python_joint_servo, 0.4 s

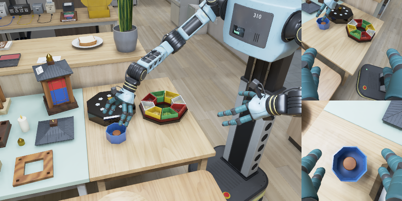R joints 46 16 -45 58 30 -52 109, 694 -153 911, 59 12 -80, 18 -98 -1, 99, tips 19 -58 131, 19 58 131, -19 57 131, -19 -58 131. L joints 6 39 13 110 -81 98 -140, 423 236 1096, 11 -83 -54, -96 -22 15, 112, tips 19 66 131, 19 -66 131, -19 -66 131, -19 66 131. Torso joints 802. Base. Camera 1037 668 1611, -44 -69 -57, -84 54 0
right.servo_j([0.810, 0.286, -0.792, 1.014, 0.519, -0.905, 1.907])
right.gripper.move(0.099)
right.move_thumb(0.019, -0.058, 0.131)
right.move_index(0.019, 0.058, 0.131)
right.move_middle(-0.019, 0.057, 0.131)
right.move_ring(-0.019, -0.058, 0.131)
left.servo_j([0.107, 0.681, 0.231, 1.913, -1.420, 1.709, -2.435])
left.gripper.move(0.112)
left.move_thumb(0.019, 0.066, 0.131)
left.move_index(0.019, -0.066, 0.131)
left.move_middle(-0.019, -0.066, 0.131)
left.move_ring(-0.019, 0.066, 0.131)
torso.move(0.802)
base.move(0.000, 0.000, 0.000)

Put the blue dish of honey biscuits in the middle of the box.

right.servo_j([0.877, 0.184, -0.796, 0.815, 0.495, -0.831, 1.895])
right.gripper.move(0.100)
right.move_middle(-0.019, 0.058, 0.131)
left.servo_j([0.106, 0.680, 0.232, 1.913, -1.419, 1.710, -2.436])
